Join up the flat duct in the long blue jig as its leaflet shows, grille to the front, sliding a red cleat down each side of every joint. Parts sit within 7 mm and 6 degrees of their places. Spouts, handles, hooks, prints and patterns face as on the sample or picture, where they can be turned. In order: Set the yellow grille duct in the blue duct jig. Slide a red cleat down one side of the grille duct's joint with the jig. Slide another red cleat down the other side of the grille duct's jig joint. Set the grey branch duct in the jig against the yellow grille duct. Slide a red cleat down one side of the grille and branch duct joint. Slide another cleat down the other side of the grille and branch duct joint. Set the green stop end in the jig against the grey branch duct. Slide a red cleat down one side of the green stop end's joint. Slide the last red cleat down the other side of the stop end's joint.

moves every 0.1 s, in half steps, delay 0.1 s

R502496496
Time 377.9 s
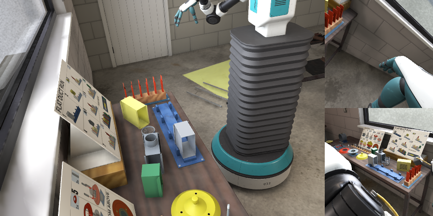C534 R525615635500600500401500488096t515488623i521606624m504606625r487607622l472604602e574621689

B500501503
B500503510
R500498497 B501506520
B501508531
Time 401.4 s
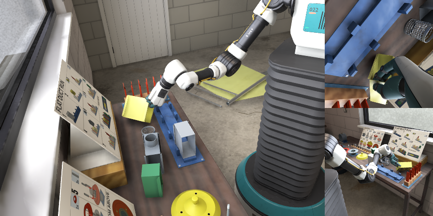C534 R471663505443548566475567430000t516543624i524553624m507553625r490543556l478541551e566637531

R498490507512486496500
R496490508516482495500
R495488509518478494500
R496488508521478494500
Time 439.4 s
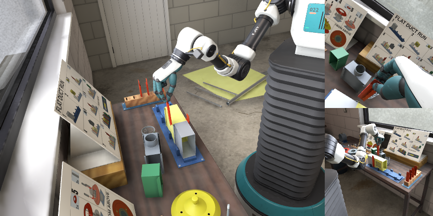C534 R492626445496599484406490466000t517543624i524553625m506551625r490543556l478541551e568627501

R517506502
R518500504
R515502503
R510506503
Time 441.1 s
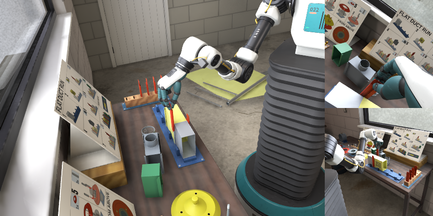C534 R495635446493598483407488466000t516543624i524553625m506551625r490543556l478541551e573634505

R507560502500508503500
R506562501501508502500
R504562499500508500500
R503558498
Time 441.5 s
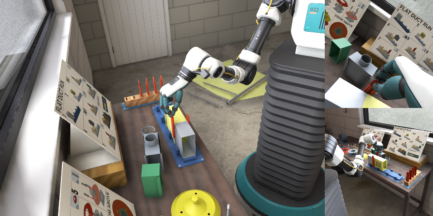C534 R495645446489598483406485470000t516543624i524553625m507551625r490543556l478541551e578638507

R504550499502504499500
R504540499
R504526499
hold
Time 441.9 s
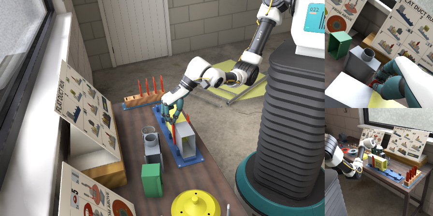C534 R495652446489598483405484473000t516543624i524553625m507551625r490543556l478541551e580640508

hold
R503510500t501528486i496486494m498486492
R503504500t500510496i499495498m499495497
R503500500t500499500i501501500m501501500
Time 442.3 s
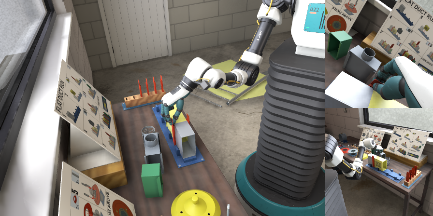C534 R495652446489598483405485473000t515542624i522554625m505552625r490543556l478541551e580639508

R503492500t501497500i501503500m501502500
R503478500t500495500i500505500m501504500
R503458500t500491500i500509500m500509500r500498503l500500503
R503436500t499492500i500505500r500499503l500499503
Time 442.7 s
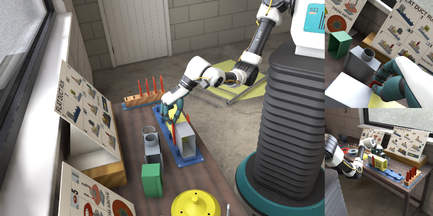C534 R495648446490598484405485473007t516537624i523559625m507558625r490543557l478541552e579639507

R503424500t499494500i500504500m499506500r500498506l501498506
R503430500t499485500i500513500m499514499r500499503l500499504
R503446500t500475500i500525500m500523500l500500503
R503468500t500476500i500523500m500523500r500500502l500500502
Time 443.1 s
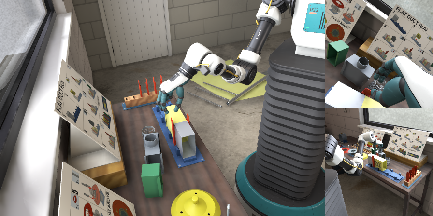C534 R495636446490598484405485473040t515520624i524575626m506575625r490541562l478540557e576635503

Rt500485500r500500503
Rr500500502
Rr500500502l501500501
hold
hold
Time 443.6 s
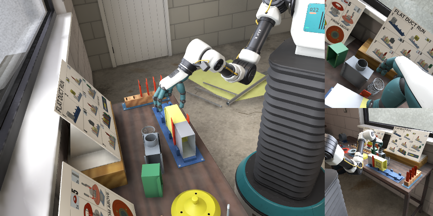C534 R495634446490598484405485473069t515505624i524588625m506589625r490541565l479539559e575634503

Rr500499501
R500500500
hold
hold
hold
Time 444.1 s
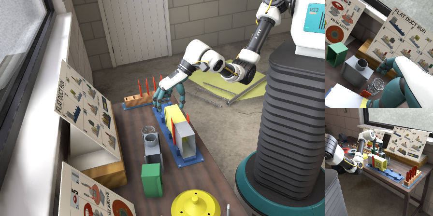C534 R495635446490598484405485473069t515505624i524588625m506589625r490540566l479539559e575634503

hold
B504504494
B511512484
B519521471
B526528460
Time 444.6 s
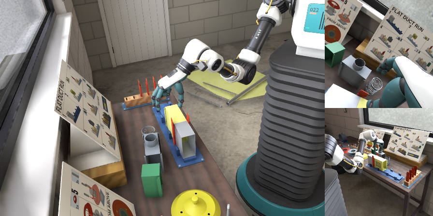C534 R493635448489598484404485477069t515505624i524588625m506589625r490540566l479539559e576634500

R503498490 B534535450
B539540443
B543544437
B545546433
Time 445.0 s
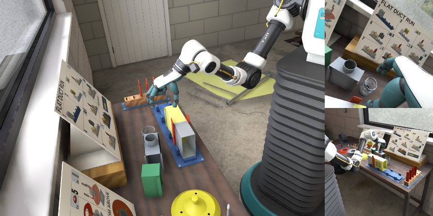C534 R486634452486598486401485494069t515505624i524588625m506589625r490540566l479539559e577634490

B545545433
B545544434
B542542438
B538538444
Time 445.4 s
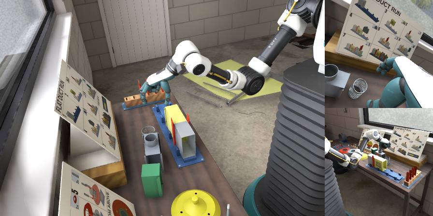C534 R479635459484598489402485513069t515505624i523588625m506589625r490540566l479539559e575634479

B531532453
B524525463
B516518475
B508509487
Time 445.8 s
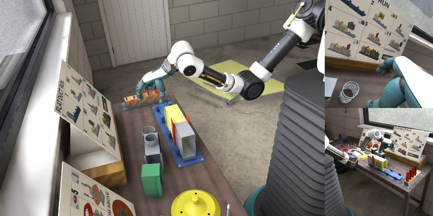C534 R475635463483598491404485525069t515505624i523588625m506589625r490540566l479539559e574634473

hold
hold
hold
hold
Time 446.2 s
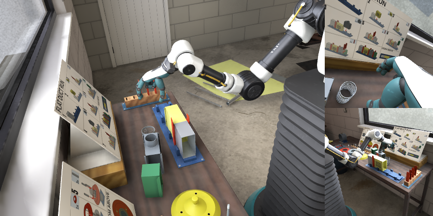C534 R476635465483598491404485525069t515505624i523588625m506589625r490540566l479539559e574634473

hold
hold
hold
hold
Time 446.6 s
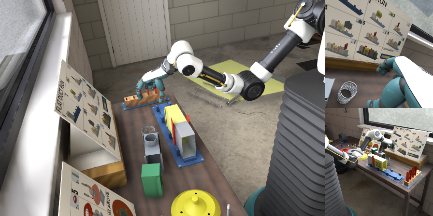C534 R475635464483598491404485525069t515505624i524588625m506589625r490540566l479539559e574634472

hold
hold
R502498496
R502502480502494499500
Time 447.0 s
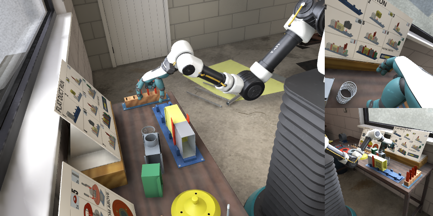C534 R475635464483598491404485525069t515505624i523588625m506589625r490540566l479539559e574634472

R501508459503488495500
R499518432505480491500
R499528412507476489500
R499532399508472488500
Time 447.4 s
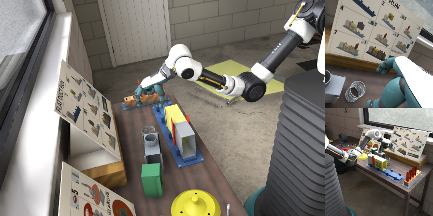C534 R475639452489599493401490513069t515505624i523588625m506589625r490540566l479539559e573632463

R500532393510470487500
R499536396511472489500
R500538406510474490500
R502540438506482495500
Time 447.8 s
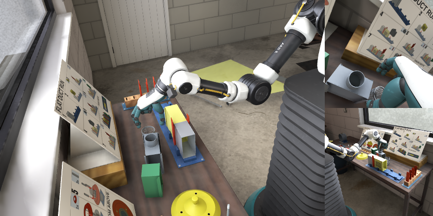C534 R475647432499600499400499493069t515505624i523588625m506589625r490540566l479539559e572626451

R502536468503490498500
R504526489
hold
hold
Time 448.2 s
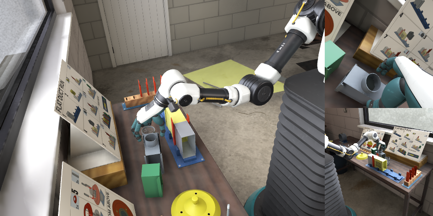C534 R475653428500600501401500488069t515505624i523588625m506589625r490540566l479539559e573626449

hold
R502508499
R501520502
R501532502498502501500
R501534502
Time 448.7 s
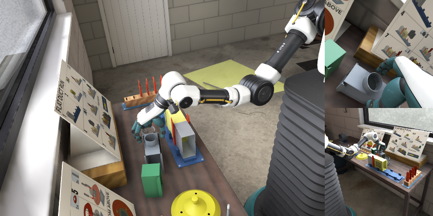C534 R475656428500600500401500489069t515505624i523588625m506589625r490540566l479539559e574627450

R503534500500500500500
R504528499
R503514498
hold
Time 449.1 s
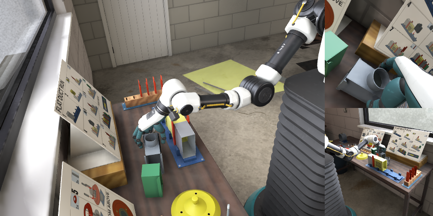C534 R475663428500600500401500489069t515505624i523588625m506589625r490540566l479539559e575628451

hold
Rt500507500i500494500m500494500
Rt500513500i500488500m500488500
Rt500512500i500488500m500488500
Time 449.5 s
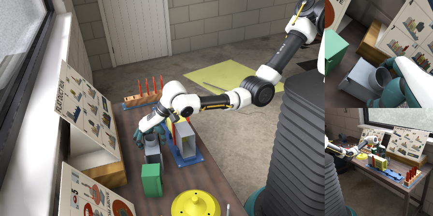C534 R475663428500600500401500489057t515511624i524582625m506583625r490540566l479539559e575628451

Rt500502500i500497500m500496500
Rt500504500r500500499
Rt501511499i500497500m500498499r500500497l500500498
Rt501516498i499494499m500495498
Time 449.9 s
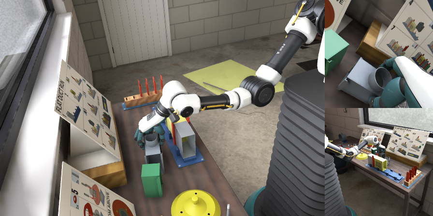C534 R475663428500600500401500489050t515515624i524580625m506580625r490540565l479540559e575628451

Rt501513498m500494498r500500497l501500497
Rt501515498i499490499m500490498r500500497
Rr500500497l501501498
Rr500500497l500500498
Rm499492499r500500497l500500498
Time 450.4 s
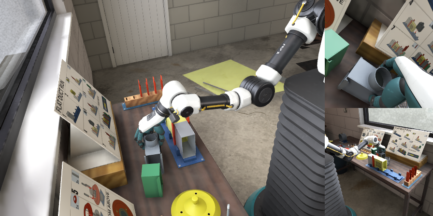C534 R475663428500600500401500489048t515515624i523578625m507579625r490540561l479540555e575628451

R502484499
R502464499t501516497i500492499r500501498l500501498
R502434496
R505406493500496500500
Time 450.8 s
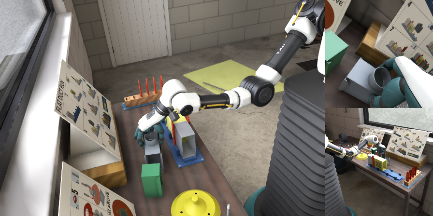C534 R475659428500600500401500489048t515515624i524578625m506579625r490540558l479540553e574627450

R503386498497492500500m500492498r499501499l500501499
R499382511497490500500
R489400541
R480430577r500502499l500500499
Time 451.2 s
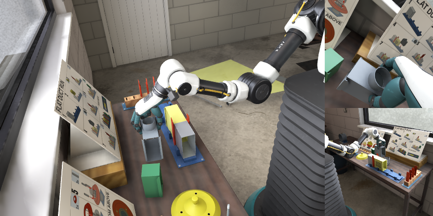C534 R474638429500600499401500484048t515515624i524578625m506578625r490541557l478542552e568621451

R475462604499504498500
R474484615499508498500
R479500616500508500500
R483508618501508502500
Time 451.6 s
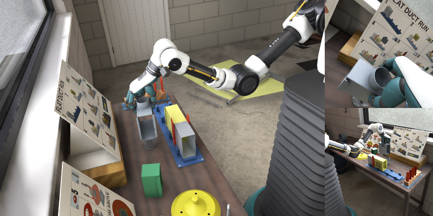C534 R469632450501600498401501487048t515515624i524578625m506578625r490543556l478542551e562620466

R489512616501508502500
R496514618501508502500
R503518617501506502500
R513520617
